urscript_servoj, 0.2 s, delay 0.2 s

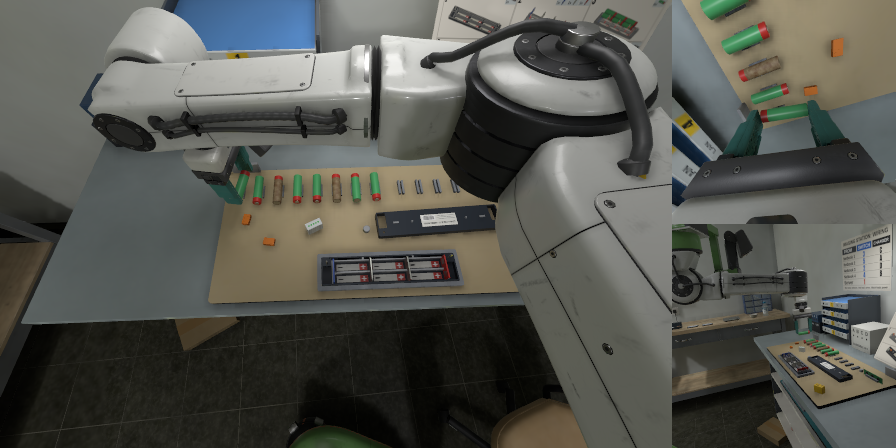R joints -15 86 -96 89 85 -84 3, 700 473 81, 1 1 -100, -98 -20 -1, 64. Torso joints 433. Base. Head 18 65. Camera 500 214 472, 40 13 -91, 31 -95 0
servoj([-0.2565, 1.4925, -1.6748, 1.5540, 1.4787, -1.4638, 0.0527])
rq_move(80)
set_torso([0.433])
set_base([0.000, 0.000, 0.0000])
set_head([0.3168, 1.1341])

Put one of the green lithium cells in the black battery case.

servoj([-0.0314, 1.4883, -1.7010, 1.9400, 1.4169, -1.5028, 0.6853])
rq_move(88)
set_base([0.000, 0.000, -0.0003])
